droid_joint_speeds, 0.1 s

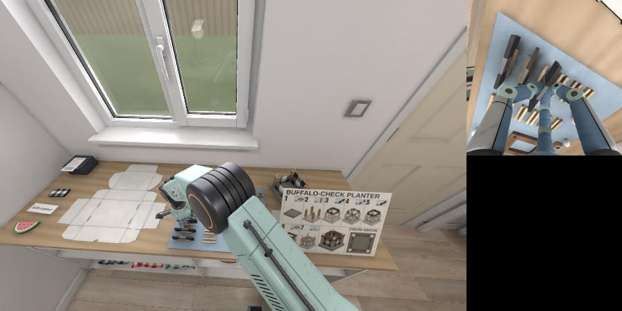R joints -49 55 77 -8 42 55, 373 461 53, 1 0 -100, 100 0 1, 0, tips 0 -11 145, 4 5 144, -5 5 144. Torso joints 284. Base. Camera 55 216 790, 73 5 -69, 6 -100 0

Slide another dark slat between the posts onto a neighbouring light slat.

[0.12, -0.29, 0.13, 0.02, 0.13, 0.34, 0.66, 0.000, 0.000, 0.000, 0.000, 0.000, 0.000, 0.000, 0.000, 0.000, 0.000, 0.000, 0.000, 0.00]
